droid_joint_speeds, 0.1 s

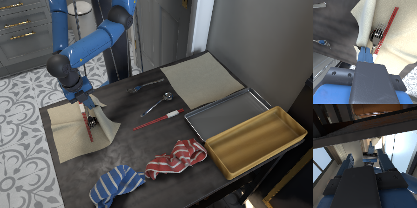R joints -5 -27 76 -35 47 -155, 354 -98 41, 87 50 0, -50 87 0, 70. L joints -29 24 71 -8 -107 57, 490 19 76, -12 21 -97, 48 -84 -24, 2. Torso joints 704. Base. Camera 1092 308 790, -65 -3 -76, -4 100 -1

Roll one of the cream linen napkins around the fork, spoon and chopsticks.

[-0.04, -0.01, 0.01, 0.04, -0.02, -0.03, 0.25, 0.13, -0.30, 0.48, 0.09, 0.01, -0.13, 1.00, 0.000, 0.000, 0.000, 0.00]
